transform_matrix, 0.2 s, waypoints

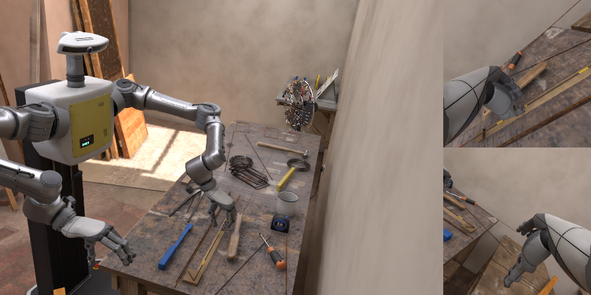R 552 -422 174, 42 7 -91, 89 16 42, 104, tips 9 -10 133, 25 112 135, 7 113 135, -11 113 131. L 689 14 61, 0 0 -100, -99 -11 0, 18, tips 16 -33 135, 25 -67 135, 6 -67 135, -11 -68 131. Base. Camera 1072 -1027 865, -33 85 -41, 91 40 9
right matrix: -0.175 0.891 0.419 0.552 0.985 0.160 0.070 -0.422 -0.004 0.425 -0.905 0.174; gripper: 0.104; thumb: 0.009 -0.010 0.133; index: 0.025 0.112 0.135; middle: 0.007 0.113 0.135; ring: -0.011 0.113 0.131
left matrix: 0.109 -0.994 -0.003 0.689 -0.994 -0.109 0.003 0.014 -0.003 0.003 -1.000 0.061; gripper: 0.018; thumb: 0.016 -0.033 0.135; index: 0.025 -0.067 0.135; middle: 0.006 -0.067 0.135; ring: -0.011 -0.068 0.131
base: 0.000 0.000 0.000

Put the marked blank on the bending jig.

left matrix: 0.108 -0.994 -0.001 0.688 -0.994 -0.108 0.003 0.014 -0.003 0.001 -1.000 0.045; thumb: 0.016 -0.034 0.134; index: 0.025 -0.068 0.135; middle: 0.006 -0.068 0.135
